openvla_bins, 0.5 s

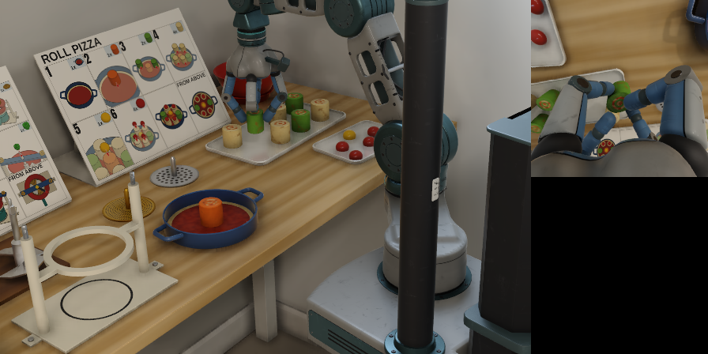R -22 -133 1846, 3 90 44, -100 0 7, 31, tips 0 -25 157, 21 0 125, 0 26 158, -21 0 125. Camera 812, -5 -90 -44

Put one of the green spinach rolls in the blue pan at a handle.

114 168 43 130 184 155 25 128 128 128 128 128 128 128 128 128 128 128 128
